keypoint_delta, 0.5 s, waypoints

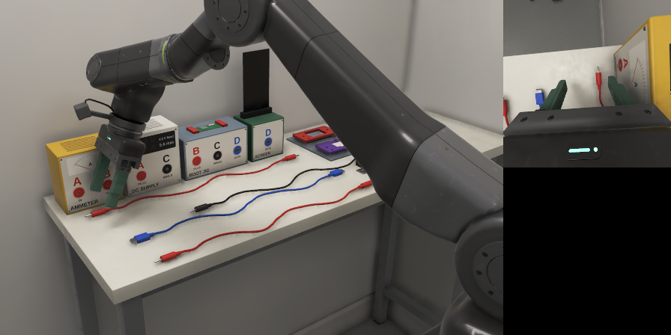R -283 477 928, -35 91 -23, -56 0 83, 70. Camera 535, 0 42 91, 100 0 0

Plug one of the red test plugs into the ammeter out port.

R497542498497499504502499496
